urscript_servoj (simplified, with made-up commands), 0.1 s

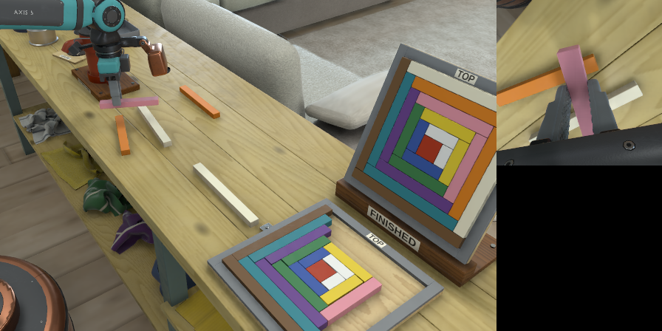R joints -15 -5 112 -2 75 37, 571 131 80, -2 -3 -100, 36 93 -4, 21. Base. Camera 329 -1047 719, 37 71 -60, 88 -47 -1
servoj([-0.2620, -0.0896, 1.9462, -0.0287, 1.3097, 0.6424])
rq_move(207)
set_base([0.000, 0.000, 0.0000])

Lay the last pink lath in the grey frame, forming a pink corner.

servoj([-0.1429, -0.0679, 1.9254, -0.0559, 1.3194, 0.6266])
rq_move(255)
